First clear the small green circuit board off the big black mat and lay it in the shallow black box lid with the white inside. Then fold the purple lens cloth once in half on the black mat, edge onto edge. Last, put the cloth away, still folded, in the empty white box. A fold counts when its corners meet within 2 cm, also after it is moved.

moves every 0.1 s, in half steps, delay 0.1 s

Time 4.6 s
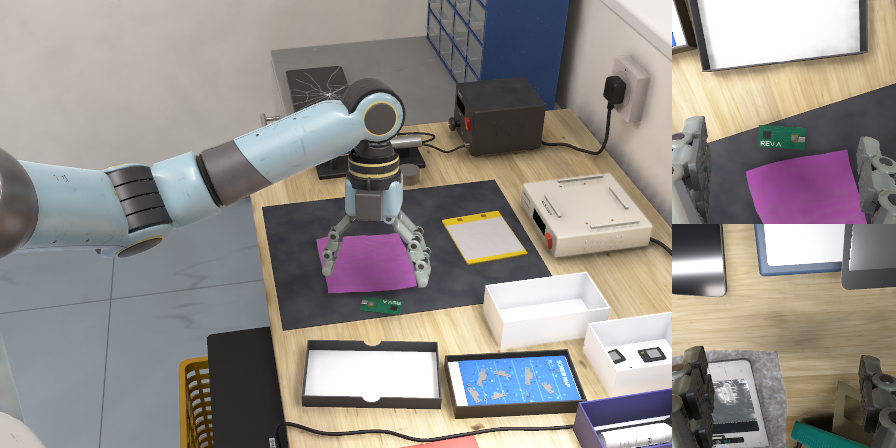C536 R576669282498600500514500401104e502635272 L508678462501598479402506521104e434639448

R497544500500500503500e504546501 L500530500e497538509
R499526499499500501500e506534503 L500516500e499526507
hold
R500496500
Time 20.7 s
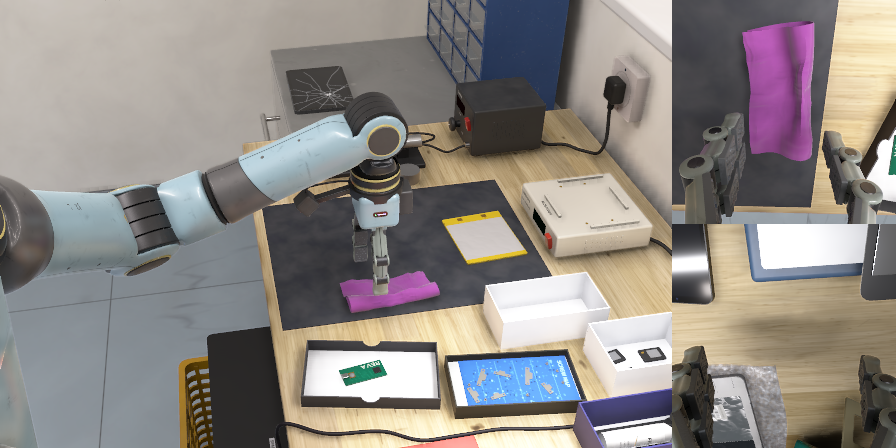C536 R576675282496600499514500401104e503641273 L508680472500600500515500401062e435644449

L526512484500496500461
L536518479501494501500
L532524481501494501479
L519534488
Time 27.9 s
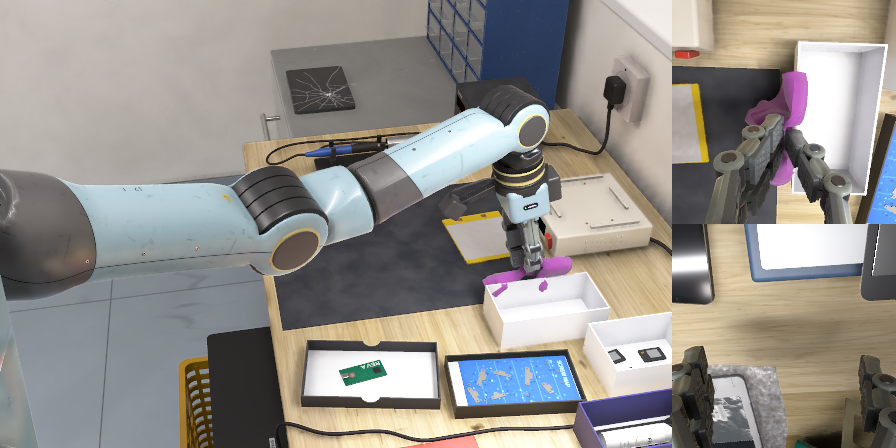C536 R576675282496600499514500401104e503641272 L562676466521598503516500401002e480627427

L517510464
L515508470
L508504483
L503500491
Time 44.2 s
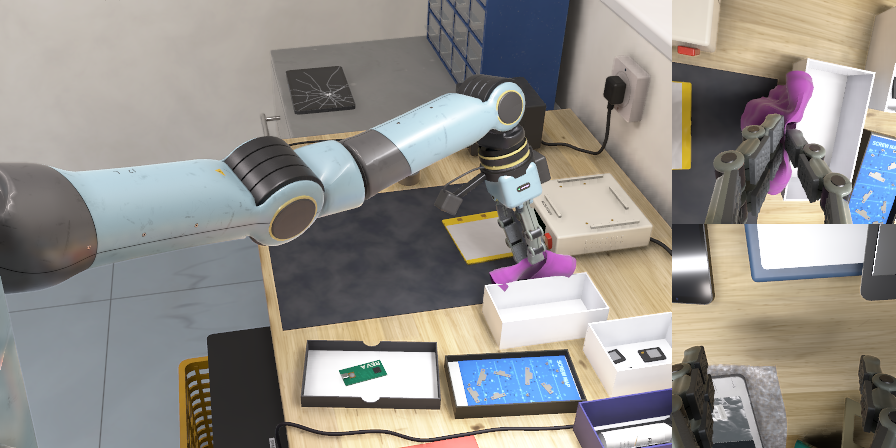C536 R576675282496600499514500401104e503641273 L562674470532594486526477406002e478622432

L507504463491502495500
L506504464490502496500
L507504466490502496500
L506506467491502495500
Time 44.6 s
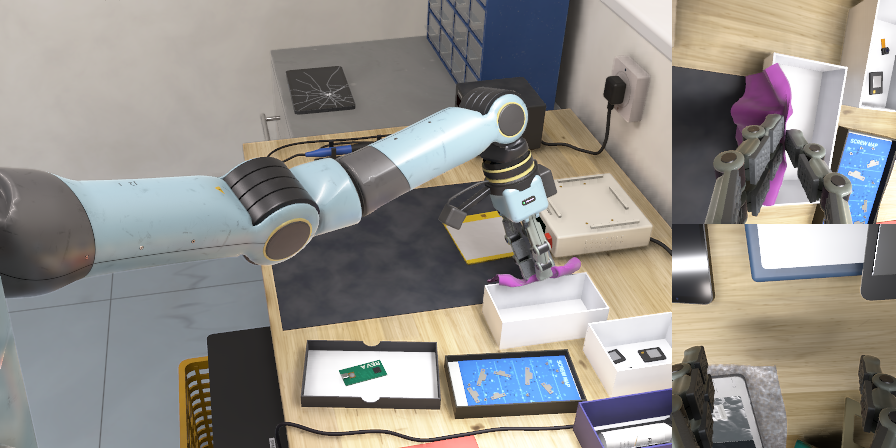C536 R576675282496600499514500401104e503641273 L564675462535591479524470408002e477627431

L506508470493502493500
L505508474494502495500
L505506477496502496500
L501504484
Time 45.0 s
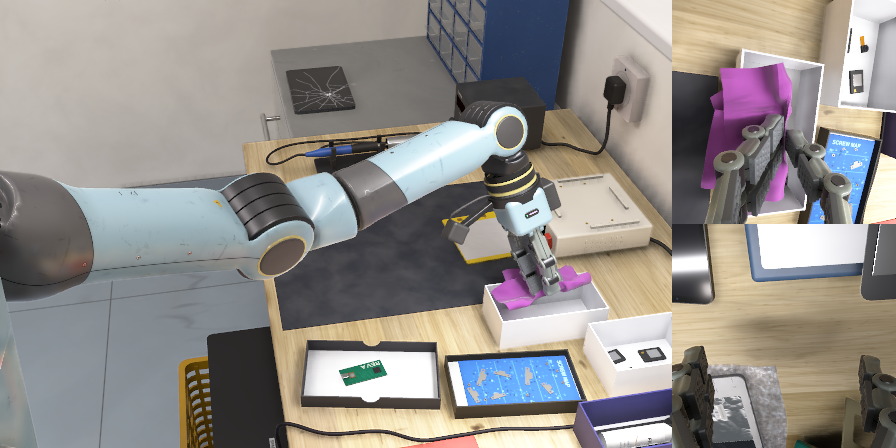C536 R576675282496600499514500401104e503641273 L565677457537589475521466408002e475631430

L501500493
hold
hold
hold
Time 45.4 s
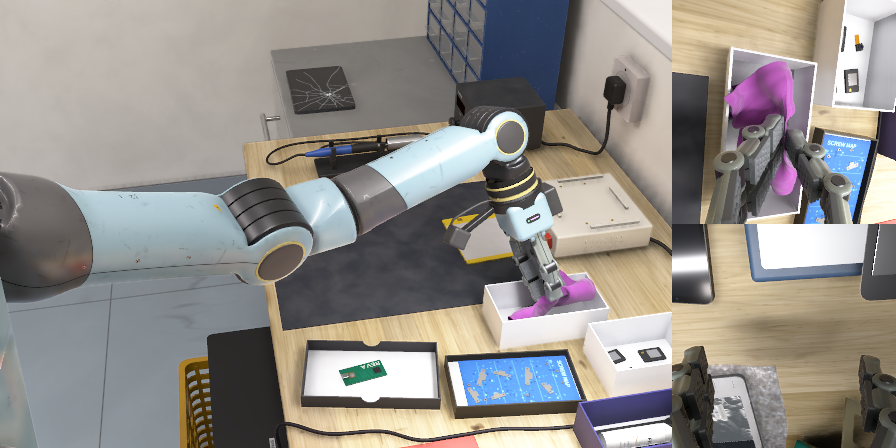C536 R576675282496600499514500401104e503641272 L565677456537589475521466409002e475631430

hold
hold
hold
hold
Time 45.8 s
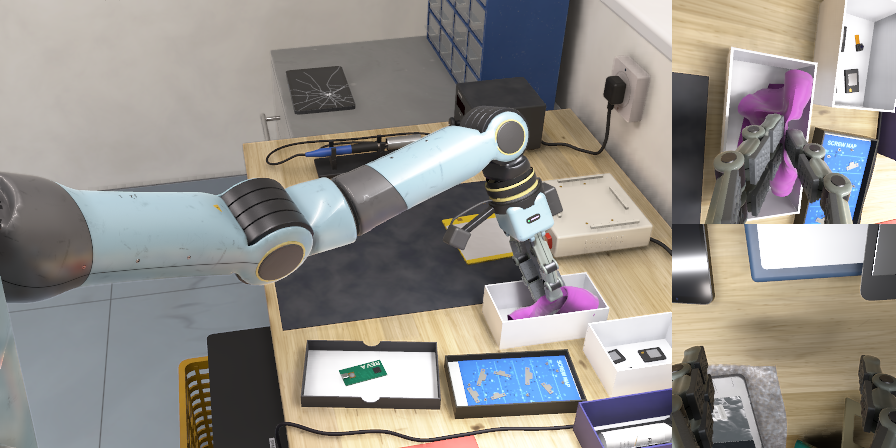C536 R576675282496600499514500401104e503641272 L565677456537589475521466409002e475631430

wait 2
L496500499504504504500
L496504499510508507500
L496508496516510509500
L496514496517510511500
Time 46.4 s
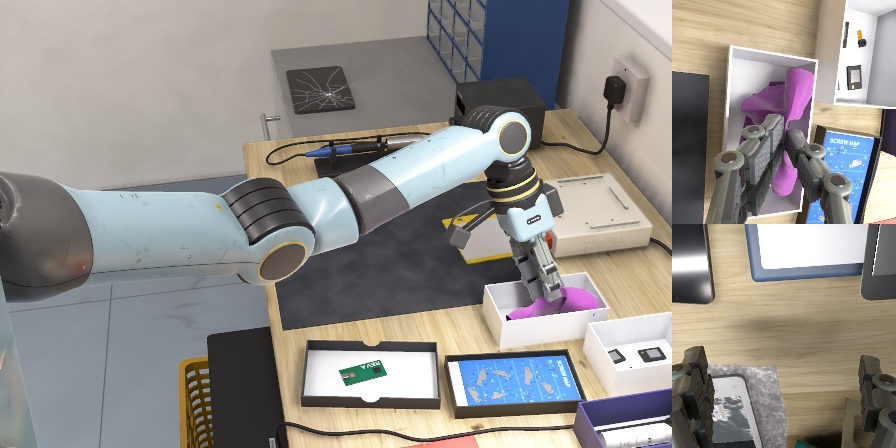C536 R576675282496600499514500401104e503641273 L565677456534591478519470406002e477631428

L497518497516508512500
L499520499514508511500
L500518497513506510500
L500512497510504507500
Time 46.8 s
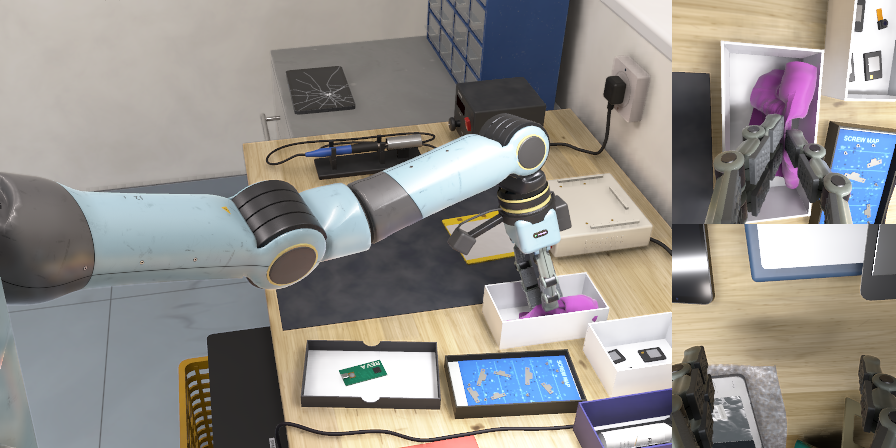C536 R576675282496600499514500401104e503641273 L564682456525596487515483403002e480629425

L500506497506502505500
hold
hold
hold
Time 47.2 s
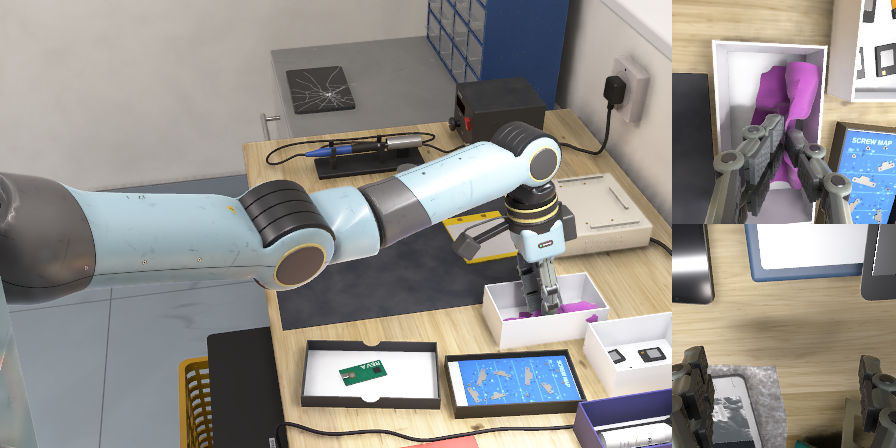C536 R576675282496600499514500401104e503641273 L564683455522597489515486402002e481628424

L497486500501500499500
L497470503504500496500
L496456504505498494500
L496450504507498496500
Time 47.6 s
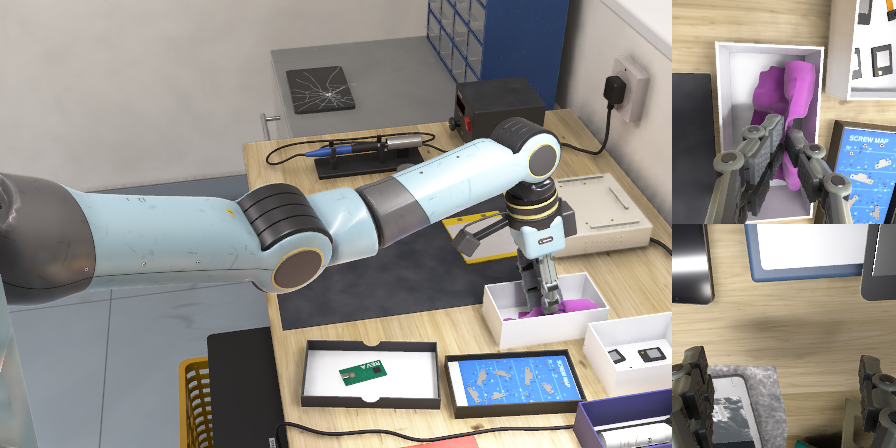C536 R576675282496600499514500401104e503641272 L564678456525597492515488402002e479631424

L495444506510500493500
L493442510513500493500
L491442516515500490500
L489444523515500490500
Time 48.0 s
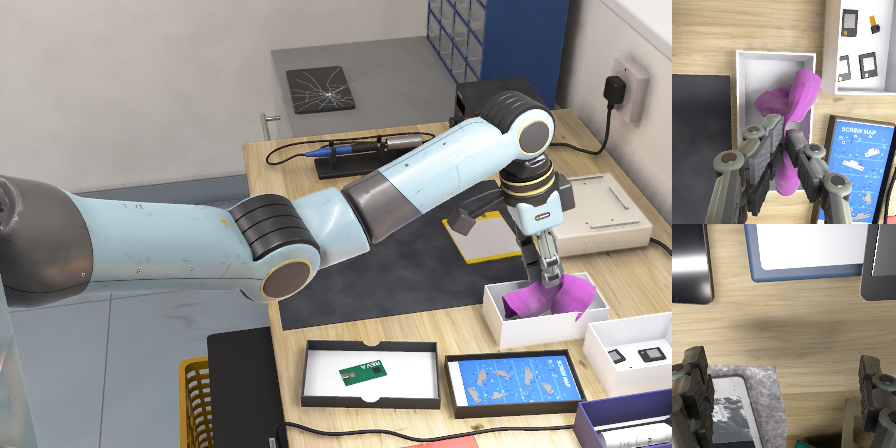C536 R576675282496600499514500401104e503641272 L563668457529596499515494401002e476635426

L486458539510500493500
L480476556
L479492566501500501500
L478500567501498501500
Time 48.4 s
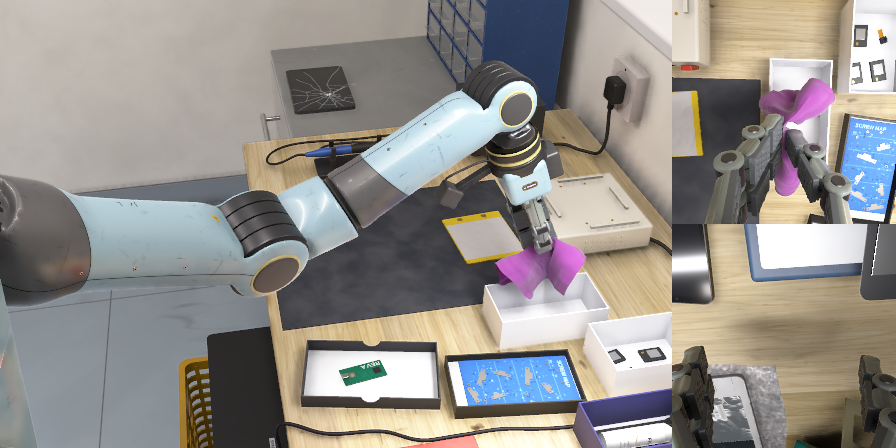C536 R576675282496600499514500401104e503641272 L560661466533594504515499401002e473633431

L482514557499496504500
L486530544497492509500
L492542526496490510500
L497544509497492509500
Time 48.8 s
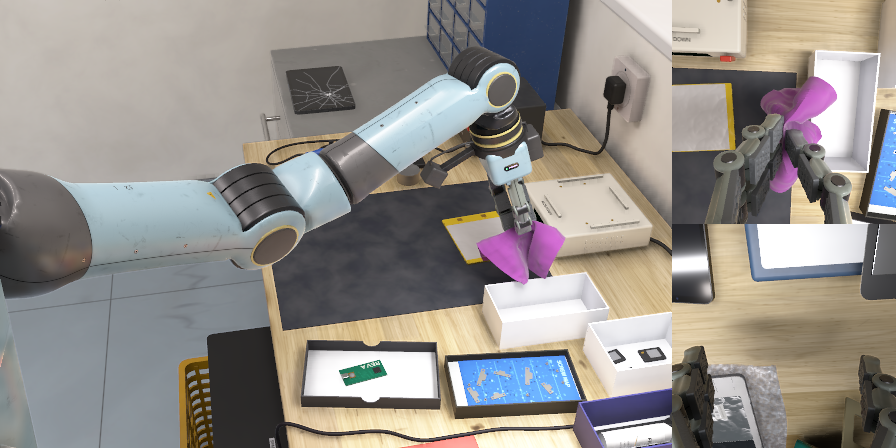C536 R576675282497600499514500401104e503641272 L557665477529596504518498402002e474627434

L503542491499494507500
L506536479500498506500
L512524467500500506500
L514514461502502504500
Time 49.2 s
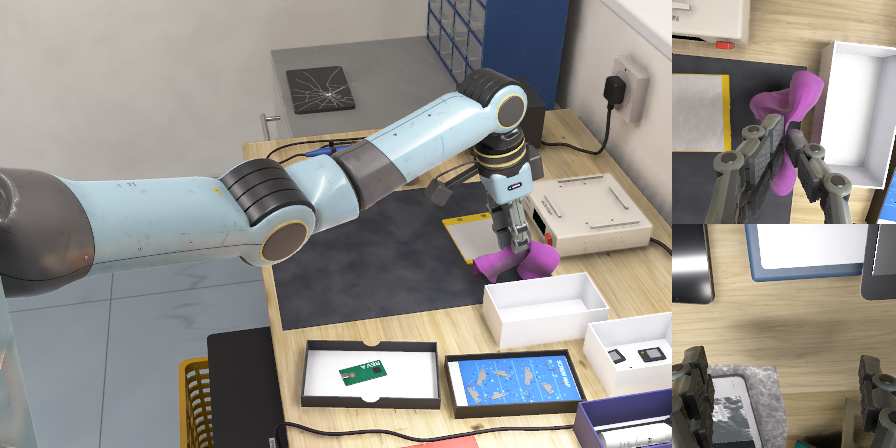C536 R576675282496600499514500401104e503641272 L558674474523597503522498402002e477627431

L517506461500504503500
L517506461500506503500
L517506464501506501500
L517508464503506500500
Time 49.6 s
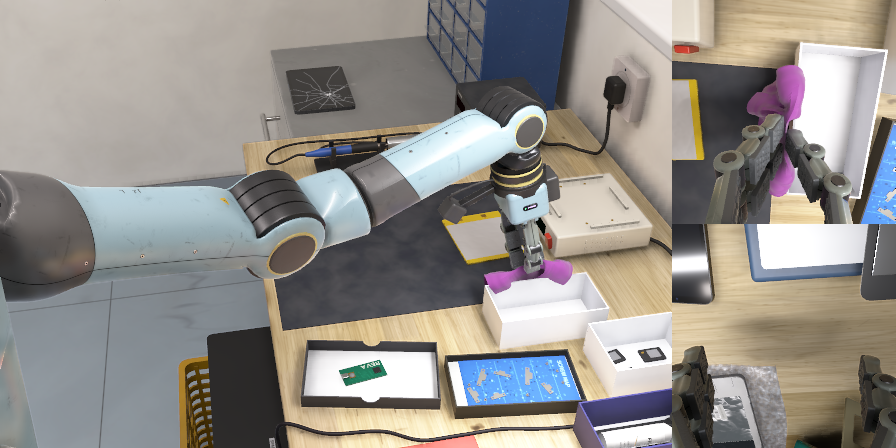C536 R576675282496600499514499401104e503641273 L561675467522598503519499402002e480628426

L516508468501506499500
L513506474500506500500
L508504486
hold
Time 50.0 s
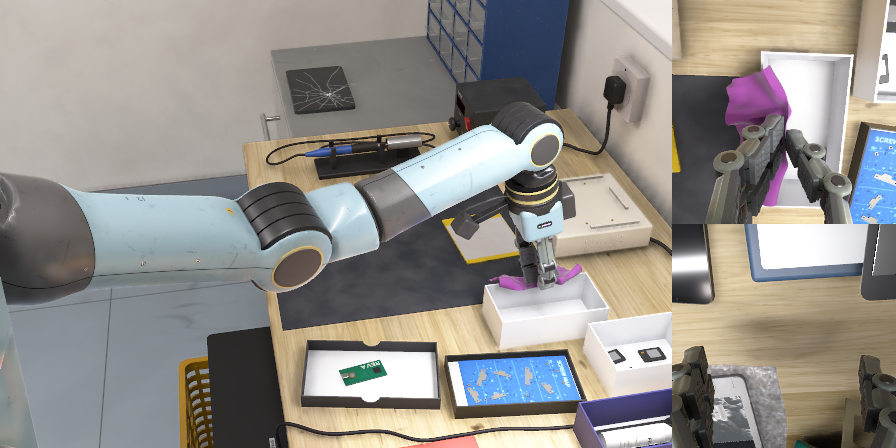C536 R576675282496600499514500401104e503641273 L564677461522598503515500401002e481629424

hold
hold
hold
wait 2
L501508496500498500500
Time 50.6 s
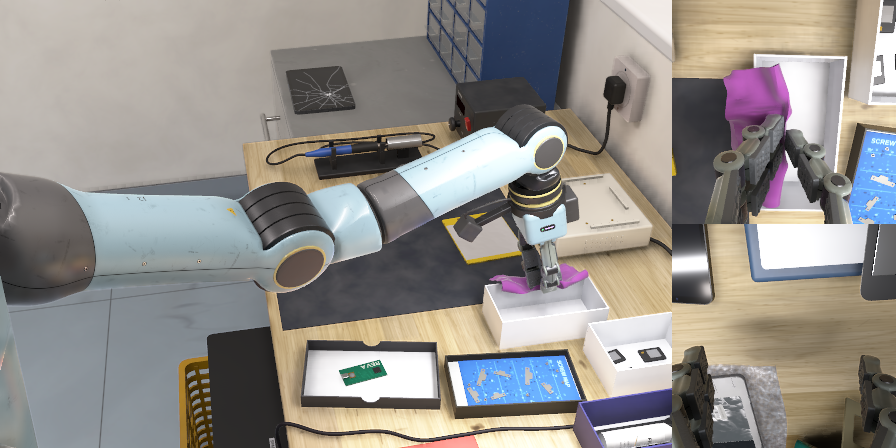C536 R576675282496600499514500401104e503641272 L565677461522598503515500401002e481629424

L503518491496496499500
L505526486493496499500
L505528486489494498500
L507526484483494495500
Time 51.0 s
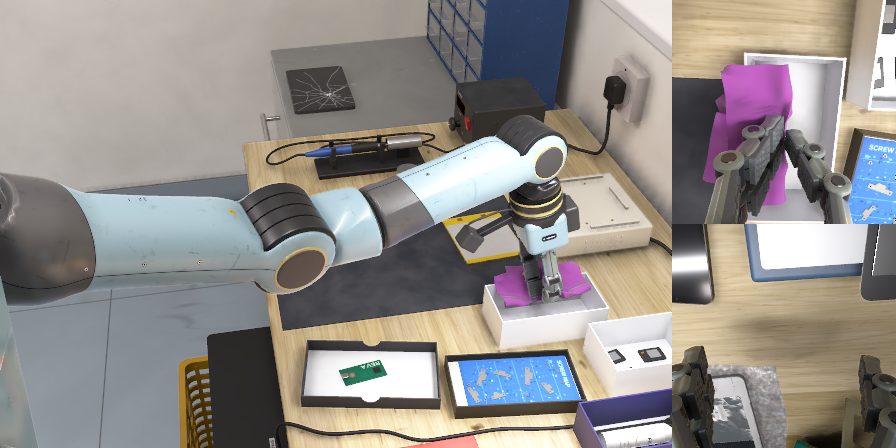C536 R576675282496600499514500401104e503641272 L566682459523597499518495402002e482628423

L507522484476494491500
L505514486476496488500
L502510486476496488500
hold
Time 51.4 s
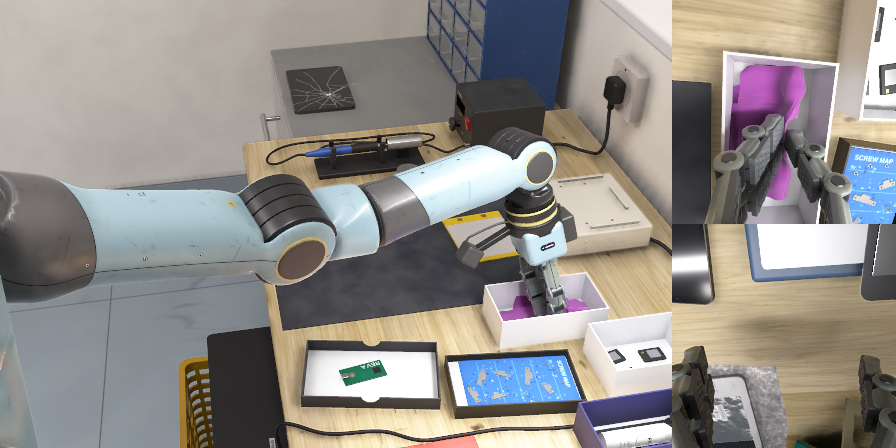C536 R576675282496600499514500401104e503641273 L567685456529594484520478405002e481627425

L500500497493498496500
L499498499499500499500
hold
hold
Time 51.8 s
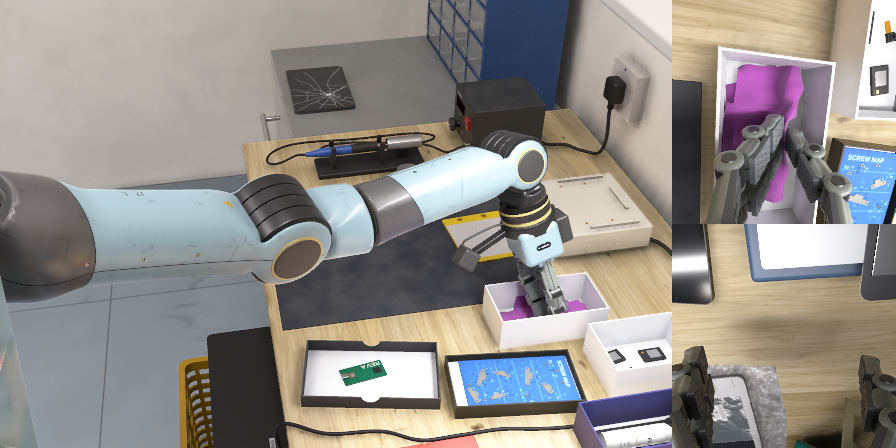C536 R576675282496600499514500401104e503641272 L567686455531593482520475405002e480628426

hold
L498500496491496495500
L498502493483492492500
L497506494481492491500
L497508497487494493500
